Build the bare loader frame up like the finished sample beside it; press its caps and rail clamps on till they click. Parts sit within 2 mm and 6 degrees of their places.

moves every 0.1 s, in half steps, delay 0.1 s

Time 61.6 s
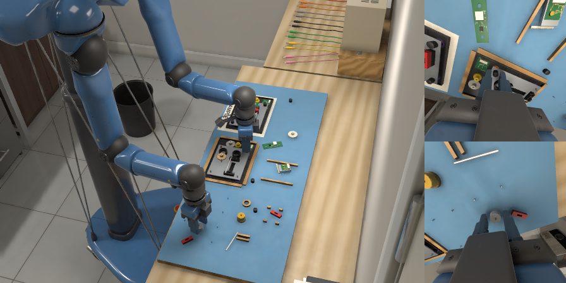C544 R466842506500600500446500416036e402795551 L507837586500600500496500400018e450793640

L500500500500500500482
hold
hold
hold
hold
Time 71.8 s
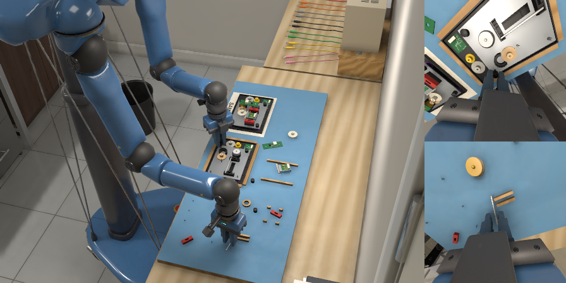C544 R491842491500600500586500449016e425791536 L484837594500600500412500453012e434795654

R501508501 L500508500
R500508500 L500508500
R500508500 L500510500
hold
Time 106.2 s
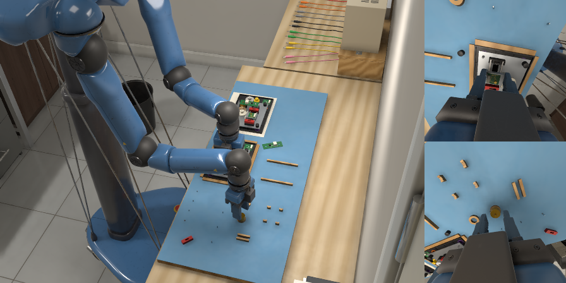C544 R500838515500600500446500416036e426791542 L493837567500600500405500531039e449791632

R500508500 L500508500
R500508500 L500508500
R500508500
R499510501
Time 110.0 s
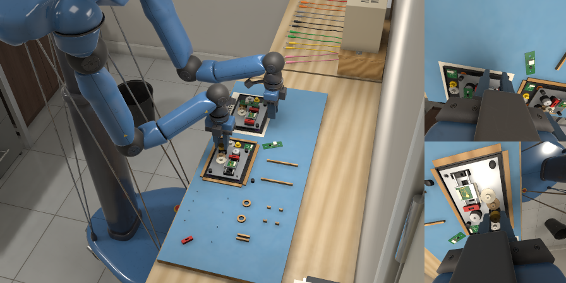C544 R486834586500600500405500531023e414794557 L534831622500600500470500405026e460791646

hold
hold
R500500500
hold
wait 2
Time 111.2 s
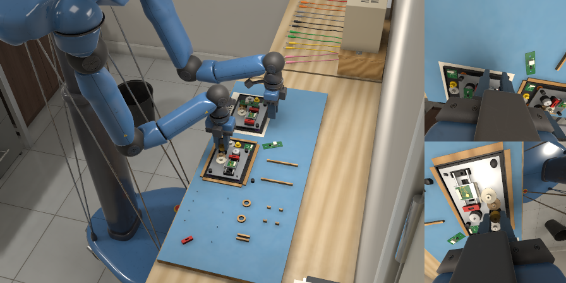C544 R486835586501600500404501529023e414794557 L534831622500600500470500405026e460791646

R500510500
R500508500
R500508500
R500510500
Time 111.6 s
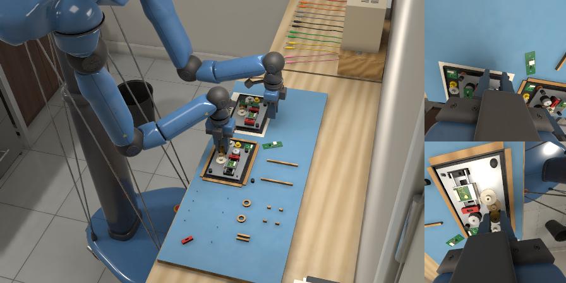C544 R487837586501600500404501530023e413794557 L534831622500600500470500405026e460791646

R500508500
hold
hold
R500500500
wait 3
R500500500500500500510
R500500500500500500506
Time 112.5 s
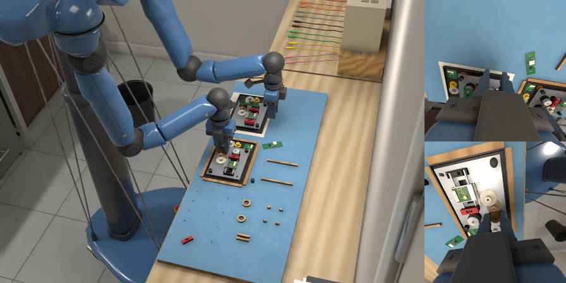C544 R487838586501600500404501530023e413794557 L534831622500600500470500405026e460791646

hold
hold
hold
hold
R500494500500498500500 L499500499500504500500
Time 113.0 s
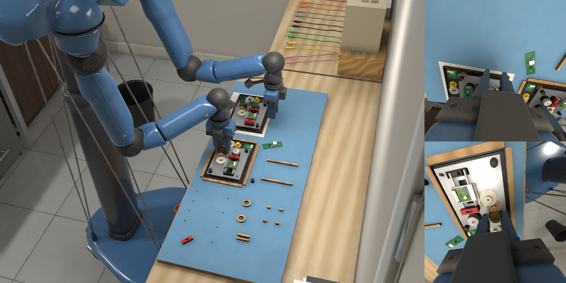C544 R487838586501600500404501530029e413794557 L534831622500600500470500405026e460791646

R500480500500494500500 L500500494500516500500
R502470494500482500496 L499502489500532500500
R512474484500458500500 L500504482500548500500
R526482467500438500500 L500504476500560500500
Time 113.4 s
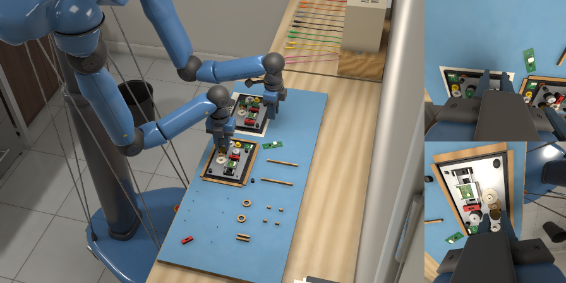C544 R487834585501600500402501519025e415794557 L534831620500600500454500411026e460791645

R546488442500428500500 L501504474500568500500
R558492423499426501500 L500506473500572500500
R562496419499426501500 L500508467500572500500
R561502423500424500500 L499508465500572500500
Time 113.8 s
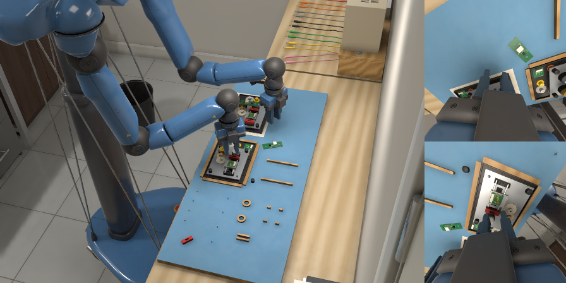C544 R498831572500600500406500465025e423792556 L534833614500600500415500447026e461790643

R557508427499424499500 L499506465500572500500
R549514436499424499500 L499506465500572500500
R536524454499426499500 L498508466500572500500
R524528470499436499500 L500508470499572499500
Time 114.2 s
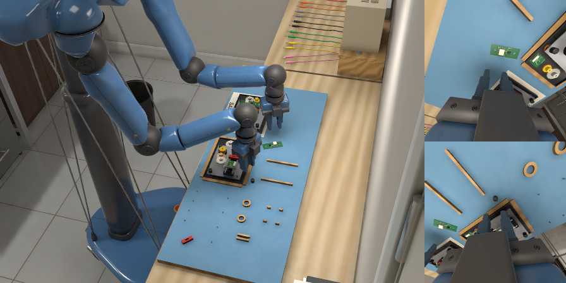C544 R509834557500600501441500420025e431790553 L534834606500600500400500500026e463789640

R512524487500450500500 L500508473499572499500
R504518496500468500500 L499508477500572500500
R501514499499486499500 L499508480500572500500
R497510500 L500508482500572500500
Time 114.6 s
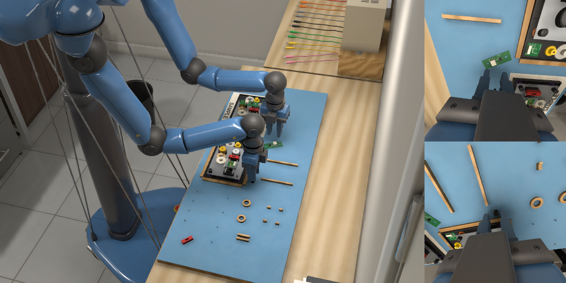C544 R512839554500600500470500405025e433790552 L534836601500600500415500553026e464788638

R499506501 L499508486500574500500
L499506489500572500500
R500500500 L501506493500568500500
L501506496500560500500
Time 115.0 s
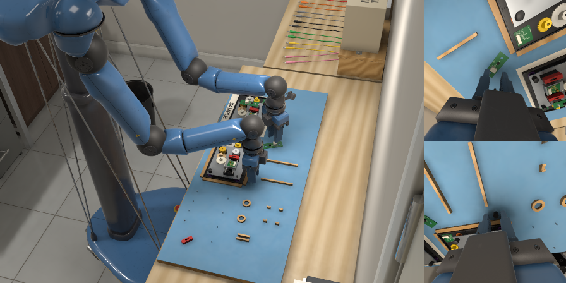C544 R512840554500600500470500405025e432790552 L534838598500600500455500589026e465788637

L500504497500546500500
L499504499500530500500
L499506501
L499506501
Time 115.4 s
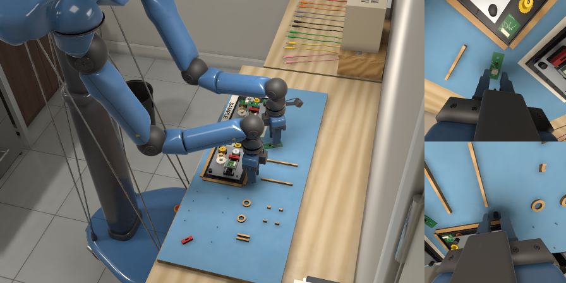C544 R512840554500600500470500405025e432790552 L534840597500600500484500599026e465788637

L500506500
L500504500
R500500500
hold
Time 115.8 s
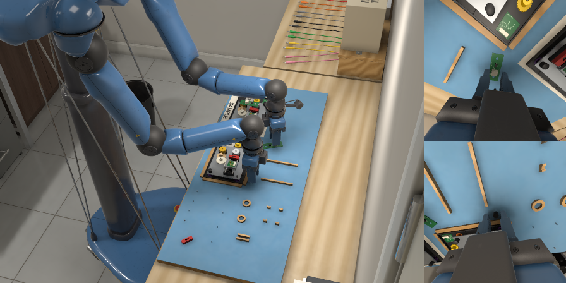C544 R512840554500600500470500405025e432790552 L534841597500600500484500599026e465788637

hold
R500506500
R501512499
R500514497
R500510500
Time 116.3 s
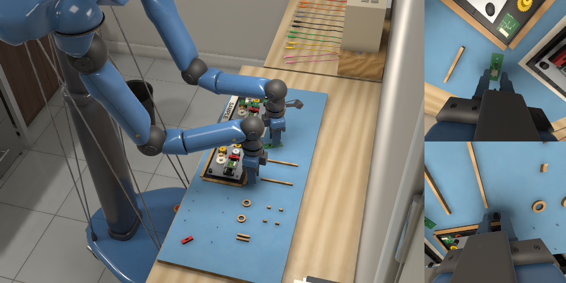C544 R512842554500600500470500405025e432790552 L534841597500600500484500599026e465788637

R500510500
R500508500
hold
R499502501
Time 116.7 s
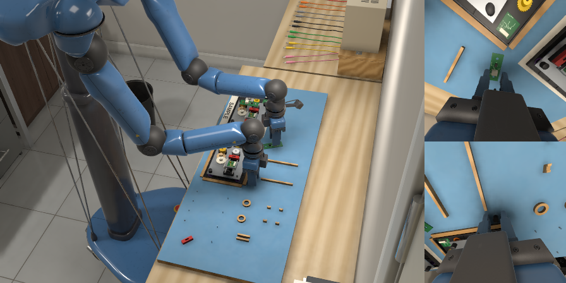C544 R512844554500600500470500405025e432790552 L534841597500600500484500599026e465788637

R499500501500500500475
R500500500
hold
hold
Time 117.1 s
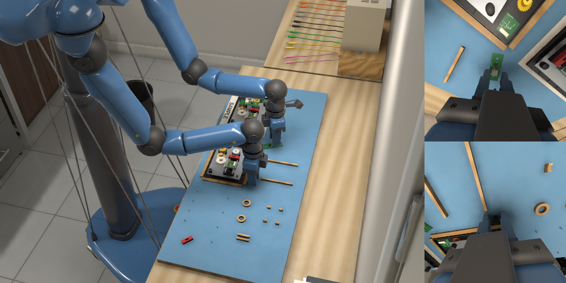C544 R512844554500600500470500405025e432790552 L534841597500600500484500599026e465788637

hold
hold
R500496500
R497478500
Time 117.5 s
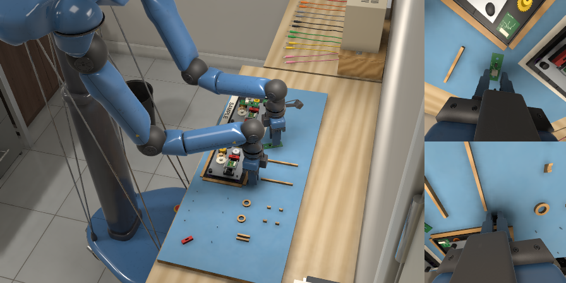C544 R512844554500600500470500405012e432790552 L534841597500600500484500599026e465788637

R492460500
R468452506
R446456513
R444480512
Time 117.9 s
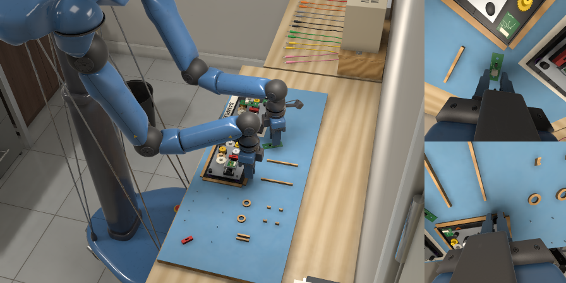C544 R507836554501600500470500405012e430791553 L534841597500600500484500599026e465788637

R454504510
R473512506
R493510502
R500508500
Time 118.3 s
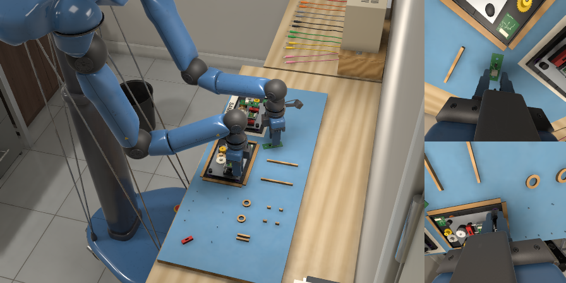C544 R499836556500600500470500405012e421793553 L534841597500600500484500599026e465788637

R501506499
hold
hold
R499500501
